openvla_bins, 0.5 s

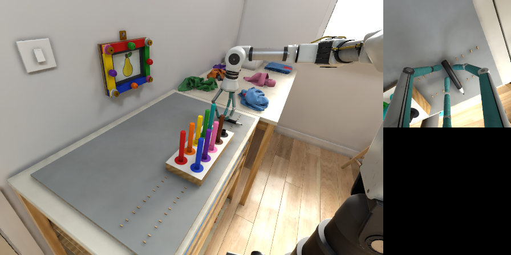R 161 -60 1006, -9 83 56, 100 7 6, 33, tips 0 -23 200, 20 12 200, -20 12 200. Base. Camera 529, 9 -83 -56

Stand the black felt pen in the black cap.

127 134 131 128 128 128 22 128 133 126 123 125 126 134 125 126 128 128 128
